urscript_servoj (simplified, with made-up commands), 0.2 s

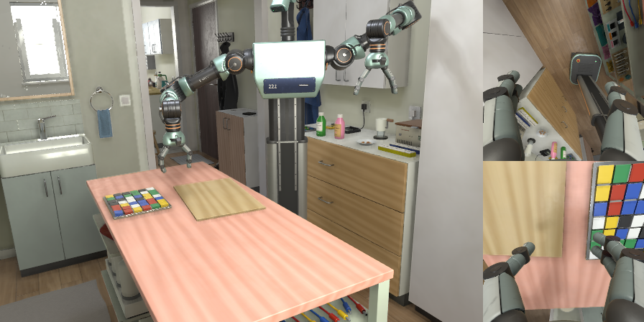R joints -10 66 106 65 -87 76, 390 -479 124, 0 0 -100, 48 -88 0, 89, tips 0 -54 146, 12 53 146, -12 52 147. L joints 13 121 139 -60 77 -48, 314 326 392, 0 0 -100, 0 -100 0, 126, tips 0 75 145, 12 -74 147, -12 -74 147. Torso joints 820. Base. Camera 1963 -128 564, -96 -5 -26, -4 100 -4
right: servoj([-0.1680, 1.1602, 1.8533, 1.1280, -1.5234, 1.3278])
right: rq_move(74)
right: set_thumb([0.000, -0.054, 0.146])
right: set_index([0.012, 0.053, 0.146])
right: set_middle([-0.012, 0.052, 0.147])
left: servoj([0.2197, 2.1065, 2.4237, -1.0404, 1.3377, -0.8431])
left: rq_move(0)
left: set_thumb([0.000, 0.075, 0.145])
left: set_index([0.012, -0.074, 0.147])
left: set_middle([-0.012, -0.074, 0.147])
set_torso([0.820])
set_base([0.000, 0.000, 0.0000])

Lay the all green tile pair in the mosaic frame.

halt
